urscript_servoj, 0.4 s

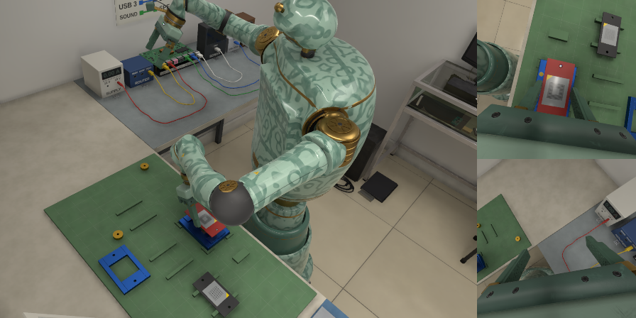R joints 55 72 -20 127 119 -117 -107, 448 -345 298, 49 9 -87, 18 -98 -1, 110. L joints 93 29 -109 112 129 -119 67, 352 184 67, -23 40 -89, 85 53 2, 55. Torso joints 324. Base. Camera 537 840 935, -27 -69 -68, -96 24 13
servoj([0.9600, 1.2584, -0.3559, 2.2232, 2.0735, -2.0459, -1.8647]) # right
rq_move(0) # right
servoj([1.6163, 0.5115, -1.9076, 1.9593, 2.2504, -2.0741, 1.1666]) # left
rq_move(128) # left
set_torso([0.324])
set_base([0.000, 0.000, 0.0000])

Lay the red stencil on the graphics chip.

servoj([1.6022, 0.5101, -1.9103, 1.9581, 2.2263, -2.0666, 1.1683]) # left
rq_move(151) # left
